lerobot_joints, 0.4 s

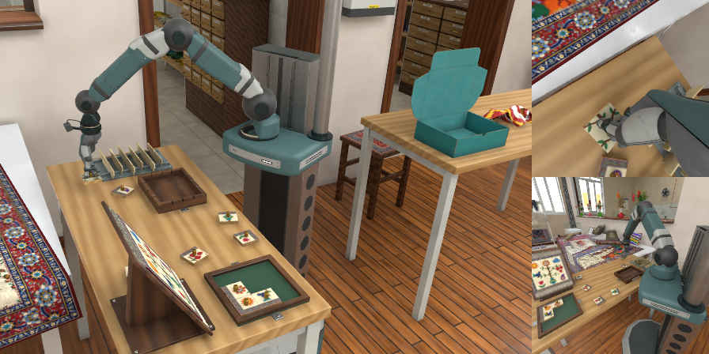R joints 46 43 90 47 58, 462 -363 69, 15 58 -80, -19 -78 -60, 0, tips 45 48 119, 20 43 118, 5 41 112. Torso joints 630. Base. Camera 1399 936 864, -74 -49 -46, -58 82 5
{"j1.pos": 46.0, "j2.pos": 42.9, "j3.pos": 89.7, "j4.pos": 47.2, "j5.pos": 58.2, "grip.pos": 0, "thumb_x.pos": 45.1, "thumb_y.pos": 48.2, "thumb_z.pos": 119.0, "index_x.pos": 20.2, "index_y.pos": 42.9, "index_z.pos": 117.7, "middle_x.pos": 4.8, "middle_y.pos": 41.1, "middle_z.pos": 112.0, "t1.pos": 629.7, "forward.pos": 0.0, "left.pos": 0.0, "turn_left.pos": 0.0}

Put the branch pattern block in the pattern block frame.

{"j1.pos": 35.7, "j2.pos": 32.8, "j3.pos": 105.6, "j4.pos": 41.8, "j5.pos": 71.7, "grip.pos": 0, "thumb_x.pos": 42.7, "thumb_y.pos": 48.7, "thumb_z.pos": 119.5, "index_x.pos": 20.1, "index_y.pos": 42.7, "index_z.pos": 117.8, "middle_x.pos": 4.8, "middle_y.pos": 41.1, "middle_z.pos": 112.0, "t1.pos": 629.7, "forward.pos": 0.0, "left.pos": 0.0, "turn_left.pos": 0.0}
